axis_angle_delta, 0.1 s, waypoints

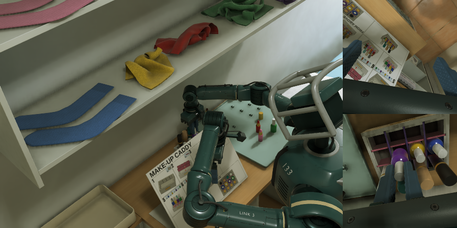R 533 -469 118, 0 0 -100, 51 86 0, 14. L 351 -32 330, 0 0 -100, 0 100 0, 110. Base. Camera 156 968 1362, 25 -75 -61, -97 -23 -12

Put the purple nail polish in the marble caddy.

right position: 0.0 0.0 -0.6; rotation: 0.73 -0.68 -0.04 0.1; gripper: 0.0
left position: 0.0 0.0 0.0
base: 0.0 0.0 0.0
